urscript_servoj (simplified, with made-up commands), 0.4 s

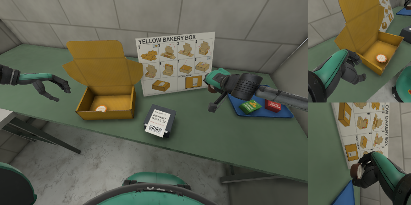R joints 73 70 -83 124 22 -57 26, 532 -249 128, 44 -46 -78, 79 61 9, 50, tips 15 12 124, 21 77 125, 4 76 126, -12 70 122, -27 90 109. L joints 13 95 -24 86 141 -57 -41, 433 448 130, -17 -37 -91, -91 41 1, 40, tips 15 -19 124, 21 -74 125, 4 -74 125, -13 -75 121, -28 -77 110. Torso joints 258. Base. Head 4 46. Camera 126 6 504, 61 5 -79, 7 -100 -1
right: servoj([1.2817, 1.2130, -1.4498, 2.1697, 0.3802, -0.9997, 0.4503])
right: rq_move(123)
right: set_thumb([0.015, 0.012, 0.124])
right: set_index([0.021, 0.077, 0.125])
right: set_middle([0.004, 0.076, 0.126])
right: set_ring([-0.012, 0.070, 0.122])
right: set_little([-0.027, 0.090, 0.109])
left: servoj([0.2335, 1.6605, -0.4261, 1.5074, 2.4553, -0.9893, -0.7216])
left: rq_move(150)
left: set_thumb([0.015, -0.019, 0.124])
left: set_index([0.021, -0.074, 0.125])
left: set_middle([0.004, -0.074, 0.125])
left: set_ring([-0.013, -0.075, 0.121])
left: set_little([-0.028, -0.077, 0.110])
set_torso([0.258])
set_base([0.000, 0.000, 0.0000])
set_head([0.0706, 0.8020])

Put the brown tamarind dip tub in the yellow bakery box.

right: servoj([1.3076, 1.0163, -1.4948, 2.2641, 0.3467, -1.1106, 0.4426])
right: rq_move(161)
right: set_thumb([0.016, 0.023, 0.123])
right: set_index([0.021, 0.071, 0.124])
right: set_middle([0.004, 0.071, 0.125])
right: set_little([-0.027, 0.091, 0.109])
left: servoj([0.2329, 1.6586, -0.4251, 1.5065, 2.4532, -0.9897, -0.7211])
left: set_little([-0.028, -0.076, 0.109])
set_base([0.000, 0.000, -0.0001])
set_head([0.0688, 0.8019])
